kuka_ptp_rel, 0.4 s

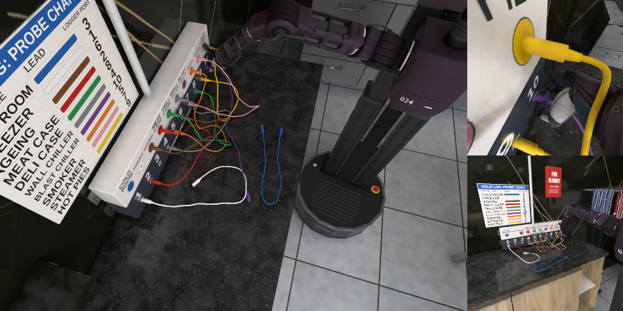R joints 136 61 121 75 -46 19 -24, 122 -743 52, 28 -50 -82, -96 -14 -25, 0, tips 13 30 89, 15 48 91, 5 37 53, -9 36 47, -18 35 43. Torso joints 736. Base. Camera 872 -222 903, -43 -25 -87, -46 89 -3

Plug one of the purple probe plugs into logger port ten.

PTP_REL {A1 -0.24, A2 -0.64, A3 -0.44, A4 1.22, A5 0.08, A6 -0.87, A7 0.56}
GRIP(0.0)
SET_thumb({thumb_x -4.0, thumb_y -13.0, thumb_z 8.1})
SET_index({index_x -3.6, index_y 12.8, index_z 10.6})
